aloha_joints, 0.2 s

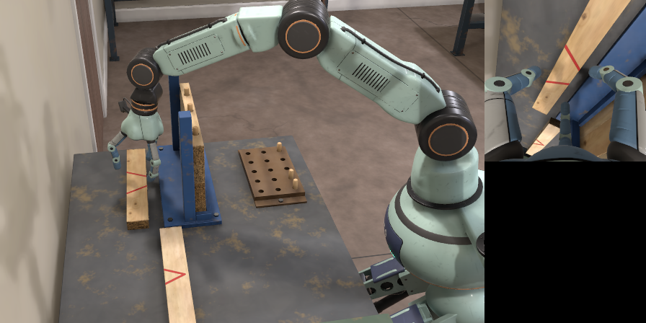R joints 7 39 64 5 57 162, 639 -73 73, 15 3 -99, -98 -14 -15, 83, tips 0 -50 146, 43 25 146, -42 24 147. Torso joints 142. Base. Camera 422 1109 876, -2 -83 -56, -100 2 1
[0.130, 0.689, 1.119, 0.084, 0.992, 2.832, 0.58, 0.000, -0.050, 0.146, 0.043, 0.025, 0.146, -0.042, 0.024, 0.147, 0.142, 0.000, 0.000, 0.000]

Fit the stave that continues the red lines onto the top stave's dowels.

[0.129, 0.697, 1.132, 0.084, 0.968, 2.831, 0.58, 0.000, -0.050, 0.147, 0.043, 0.025, 0.146, -0.042, 0.025, 0.147, 0.142, 0.000, 0.000, 0.000]
